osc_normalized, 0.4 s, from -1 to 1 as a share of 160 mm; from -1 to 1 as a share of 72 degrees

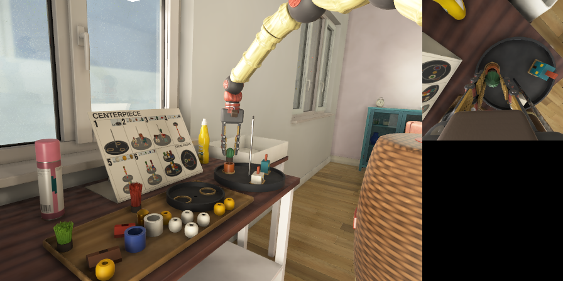R 707 -350 114, 0 0 -100, -79 -61 0, 36. Base. Camera 197 611 361, 53 -83 -19, -84 -54 4

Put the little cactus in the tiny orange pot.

[-0.003, 0.000, -0.041, 0.000, 0.000, 0.000, 0.47, 0.000, 0.000, 0.000]
